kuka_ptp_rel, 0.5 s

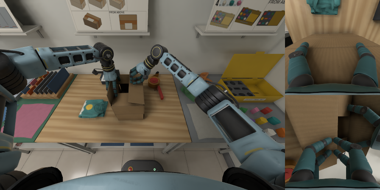R joints 68 10 -56 62 86 -78 -50, 570 58 231, -2 63 -78, -2 78 63, 2, tips 18 -9 131, 19 10 131, -19 10 131, -19 -10 131. L joints 106 33 -115 83 -75 76 46, 538 173 204, 0 0 -100, 100 1 0, 112, tips 18 66 131, 19 -66 131, -19 -66 131, -19 66 131. Torso joints 766. Base. Head 0 52. Camera 129 1 639, 62 0 -79, 0 -100 0

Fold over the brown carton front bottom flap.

R: PTP_REL {A1 0.35, A2 -1.68, A3 -1.35, A4 -2.07, A5 -1.44, A6 0.15, A7 -0.40}
R: GRIP(4.5)
L: PTP_REL {A1 -0.03, A2 -0.05, A3 0.01, A4 -0.07, A5 0.01, A6 0.01, A7 -0.02}
